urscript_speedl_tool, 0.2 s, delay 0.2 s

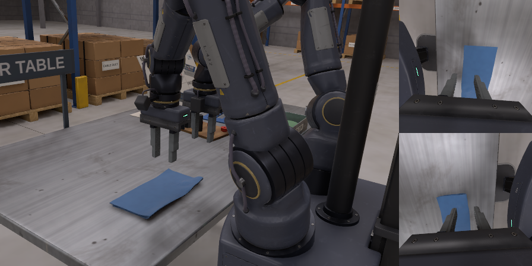R 26 344 965, 0 100 0, 84 0 -54, 38. L -66 343 822, 0 100 0, -84 0 54, 38. Base. Camera 491, 2 33 94, 100 -5 0

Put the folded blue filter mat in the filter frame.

speedl(in_tool([0.000, 0.000, 0.000, 0.00, 0.00, 0.00]), a=5) # right
rq_move(167) # right
speedl(in_tool([0.000, 0.000, 0.000, 0.00, 0.00, 0.00]), a=5) # left
rq_move(166) # left
set_base([0.001, 0.010, 0.00])
